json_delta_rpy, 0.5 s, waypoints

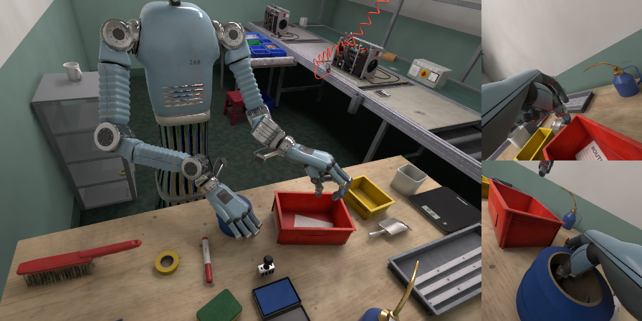R 560 82 927, 4 24 -97, 92 38 13, 12, tips 16 76 127, 25 105 127, 6 104 127, -11 98 122, -27 102 106. L 630 280 1087, 34 17 -92, -69 -62 -37, 29, tips 16 -66 127, 26 -112 127, 7 -112 127, -9 -63 71, -21 -61 63. Camera 1003 -168 1596, -70 33 -63, 36 93 8

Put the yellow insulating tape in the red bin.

{"right": {"position": {"x": -0.1, "y": 0.1, "z": 0.4}, "rotation": {"roll": 0.0, "pitch": -0.1, "yaw": 0.0}, "grip": 0.00, "thumb": {"thumb_x": 1.0, "thumb_y": 5.4, "thumb_z": -1.0}, "index": {"index_x": 0.1, "index_y": -4.1, "index_z": -1.0}, "middle": {"middle_x": -0.1, "middle_y": -2.1, "middle_z": -0.9}, "ring": {"ring_x": 0.1, "ring_y": -1.6, "ring_z": 0.1}, "little": {"little_x": -0.4, "little_y": 0.5, "little_z": 0.0}}, "left": {"position": {"x": -5.6, "y": -8.0, "z": 23.6}, "rotation": {"roll": -7.8, "pitch": -1.9, "yaw": -14.1}, "thumb": {"thumb_x": 0.1, "thumb_y": -0.5, "thumb_z": -0.1}, "middle": {"middle_x": -0.3, "middle_y": -0.5, "middle_z": 0.1}, "ring": {"ring_x": -0.2, "ring_y": -0.6, "ring_z": 0.0}, "little": {"little_x": 0.6, "little_y": -0.6, "little_z": 0.1}}}
